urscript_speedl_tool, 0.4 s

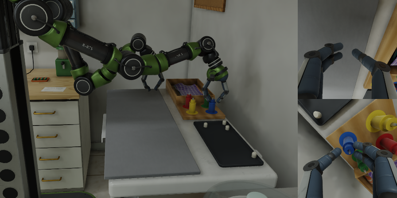R 298 428 1219, -3 100 2, -92 -4 40, 25, tips 0 -22 146, 12 21 146, -12 20 146. L 26 433 1380, 0 100 0, 99 0 13, 19, tips 0 18 145, 12 -17 146, -12 -17 146. Base. Camera 513, 1 34 94, 100 -2 0

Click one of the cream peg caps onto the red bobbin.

speedl(in_tool([0.000, 0.003, -0.028, 0.00, 0.00, 0.00]), a=5) # right
rq_move(203) # right
set_thumb([0.000, 0.000, 0.000]) # right
set_index([0.000, 0.000, 0.000]) # right
set_middle([0.000, 0.000, 0.000]) # right
speedl(in_tool([0.000, 0.000, 0.000, 0.00, 0.00, 0.00]), a=5) # left
rq_move(216) # left
set_thumb([0.000, 0.000, 0.000]) # left
set_index([0.000, 0.000, 0.000]) # left
set_middle([0.000, 0.000, 0.000]) # left
set_base([0.000, 0.000, 0.000])
